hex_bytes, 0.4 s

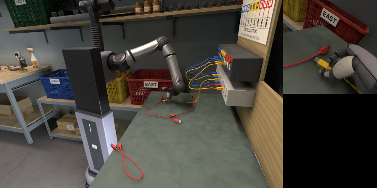R 139 507 1057, -39 91 12, 12 -8 99, 10, tips 14 23 105, 13 54 106, 5 37 63, -9 34 55. Base. Camera 521, -3 39 92, 100 7 0

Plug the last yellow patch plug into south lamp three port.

82A807799800800800FFF82593276F8356C17628018027C48007FE7EC800800800
